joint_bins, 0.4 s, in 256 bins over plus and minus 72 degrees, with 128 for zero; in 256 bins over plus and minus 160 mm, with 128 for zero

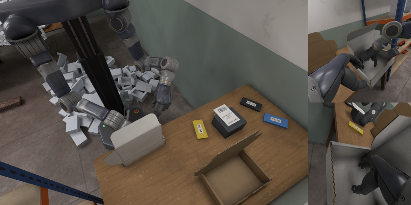R joints -12 37 -25 60 26 -58 -21, 558 77 857, 3 -2 -100, 63 78 0, 64, tips 14 9 124, 24 89 125, 6 86 125, -10 41 65, -21 39 59. L joints 51 19 -36 102 56 -83 -17, 478 179 980, 1 -48 -88, -92 34 -19, 47, tips 15 -16 125, 23 -78 125, 6 -77 125, -10 -40 66, -22 -39 59. Torso joints 652. Base. Camera 913 18 1643, -57 22 -79, 45 89 -8

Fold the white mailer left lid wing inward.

128 128 128 128 128 128 128 170 128 128 128 128 128 128 128 128 128 128 128 128 128 128 128 123 131 123 132 124 125 127 124 128 128 128 128 128 128 128 128 128 128 128 128 128 128 128 127 128 128 128
